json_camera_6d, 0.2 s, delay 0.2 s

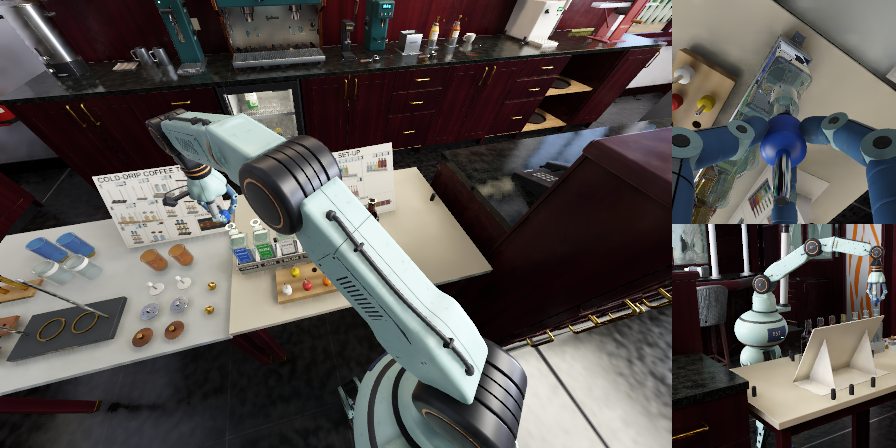R -327 -28 663, 0 64 77, -29 -74 61, 25, tips 0 -21 145, 17 11 145, -17 10 145. Base. Camera 1552, 0 -63 -77
{"arm": {"position": [-0.327, -0.028, 0.663], "rotation": [-0.958, 0.222, -0.179, -0.285, -0.737, 0.613], "gripper": 0.025, "thumb": [0.000, -0.021, 0.145], "index": [0.017, 0.011, 0.145], "middle": [-0.017, 0.010, 0.145]}, "base": [0.000, 0.000, 0.000]}

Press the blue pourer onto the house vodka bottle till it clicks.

{"arm": {"position": [-0.327, -0.027, 0.665], "rotation": [-0.958, 0.221, -0.180, -0.285, -0.738, 0.612], "gripper": 0.009, "thumb": [0.000, -0.001, 0.135], "index": [-0.007, -0.005, 0.130], "middle": [0.006, -0.004, 0.131]}, "base": [0.000, 0.000, 0.000]}
